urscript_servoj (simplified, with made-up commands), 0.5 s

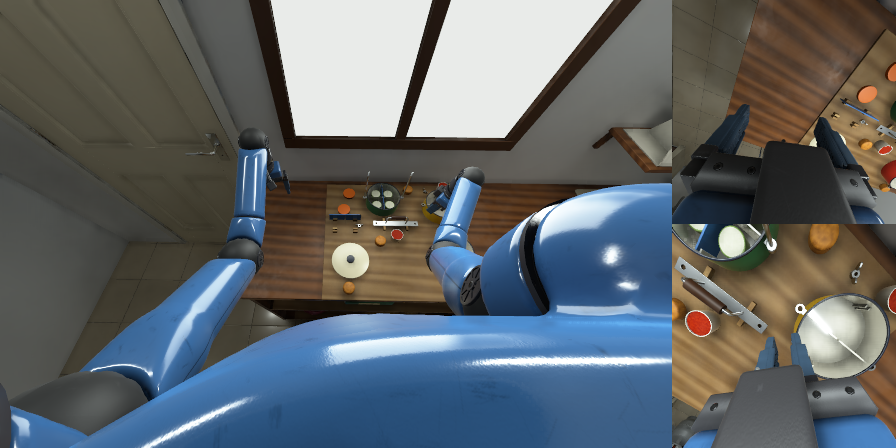R joints 43 26 69 12 -93 -76, 493 -538 114, 18 13 -98, 55 -83 -1, 22. L joints -14 40 70 0 -110 14, 634 74 246, 0 0 -100, 0 -100 0, 94. Torso joints 785. Base. Camera 94 -17 893, 48 -13 -87, -25 -97 0
right: servoj([0.7533, 0.4564, 1.2087, 0.2166, -1.6233, -1.3237])
right: rq_move(196)
left: servoj([-0.2501, 0.6961, 1.2298, 0.0007, -1.9260, 0.2508])
left: rq_move(0)
set_torso([0.785])
set_base([0.000, 0.000, 0.0000])

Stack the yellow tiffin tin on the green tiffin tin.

right: servoj([0.8215, 0.4972, 1.1401, 0.2462, -1.6218, -1.5050])
set_base([0.000, 0.000, -0.0001])
